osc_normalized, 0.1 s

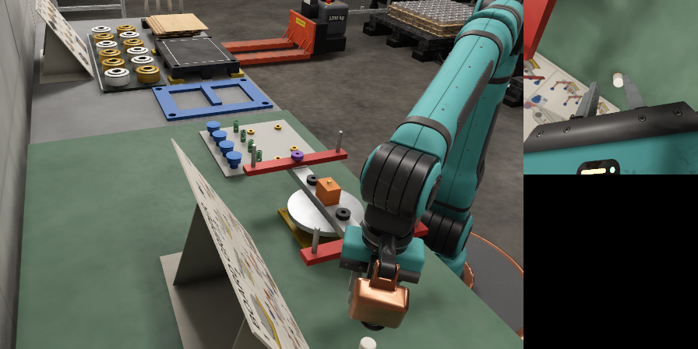R 582 338 95, 0 -1 -100, -80 60 0, 40. Base. Camera 942 716 632, -34 -77 -54, -92 38 4

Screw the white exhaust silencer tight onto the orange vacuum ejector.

[0.010, 0.038, -0.044, -0.003, -0.002, 0.088, 0.28, 0.000, 0.000, 0.000]
